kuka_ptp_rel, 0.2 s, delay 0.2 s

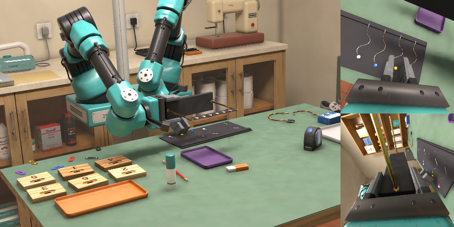R joints 9 59 68 66 88 143, 699 -140 931, -7 100 -1, 0 -1 -100, 60. L joints -33 60 98 78 -49 131, 617 -71 831, 73 19 -66, 26 -97 0, 18. Camera 2222 -937 1401, -86 44 -27, 47 88 -5

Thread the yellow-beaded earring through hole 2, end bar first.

R: GRIP(49.9)
L: PTP_REL {A1 0.00, A2 0.07, A3 -0.01, A4 -0.05, A5 -0.02, A6 0.08}
